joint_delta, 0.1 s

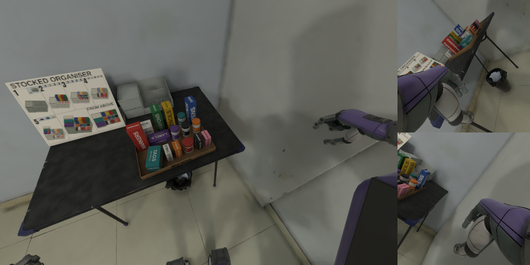R joints -8 42 58 119 81 -65 -25, 363 -470 965, 32 5 -95, 93 16 32, 24, tips 15 20 125, 15 74 126, 6 44 74, -10 40 66. L joints -24 17 56 106 98 -68 -91, 178 455 780, 28 3 -96, -81 54 -22, 40, tips 15 -19 124, 24 -74 125, 6 -75 125, -10 -40 66. Torso joints 426. Base. Head -11 50. Camera 164 -14 1304, 63 -12 -77, -18 -98 0

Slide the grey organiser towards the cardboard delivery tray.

R497499486493491500497500t500500500i500500500m500500500 L497499495492489498498499t500500500i500500500m500500500r500500500 T514 B500500500
